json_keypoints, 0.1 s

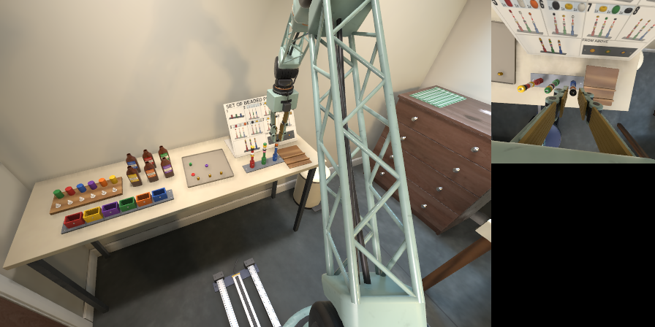R 842 -323 167, 0 0 -100, -5 -100 0, 28. Camera 58 178 803, 69 -28 -67, -38 -92 0
{"arm": {"points": [842.3, -322.7, 286.9, 843.1, -298.6, 167.0, 840.8, -346.5, 166.9]}}

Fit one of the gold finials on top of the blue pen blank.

{"arm": {"points": [842.6, -316.4, 304.9, 843.5, -292.3, 184.9, 841.2, -340.2, 184.9]}}
